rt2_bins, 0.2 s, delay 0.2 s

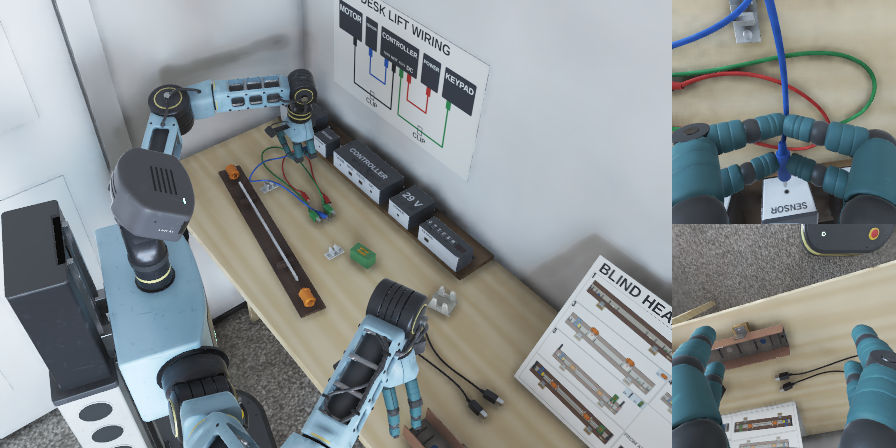R 356 -315 199, 0 0 -100, -1 100 0, 112, tips 19 -66 131, 19 66 131, -19 66 131, -19 -66 131. L 456 471 40, -10 9 -99, -19 98 11, 0, tips 19 5 106, 19 -4 109, -19 -11 108, -19 10 107. Base. Camera 87 -782 1142, 25 65 -72, 93 -36 0

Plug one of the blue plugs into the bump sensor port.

0 128 128 128 128 128 128 0 128 128 128 128 128 128 128 128 128 128 128 128 128 128 127 128 128 128 255 128 128 128 128 128 128 128 128 128 128 128 128 128 128 128
